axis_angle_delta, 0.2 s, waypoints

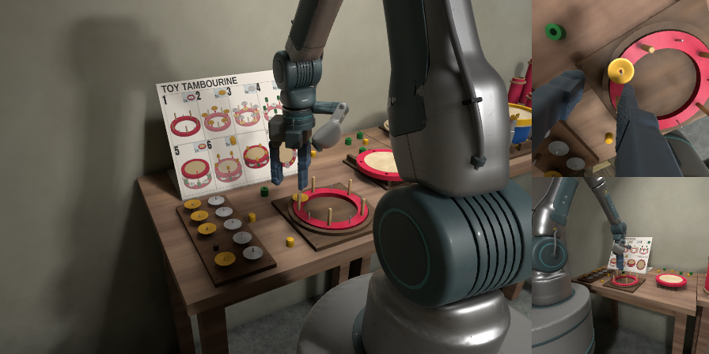R 464 7 77, -3 -5 -100, -58 -81 5, 41. Camera -230 273 491, 85 -23 -48, -27 -96 -1

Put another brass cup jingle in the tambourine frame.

position: -0.1 5.2 0.4; rotation: 0.00 0.01 1.00 6.0
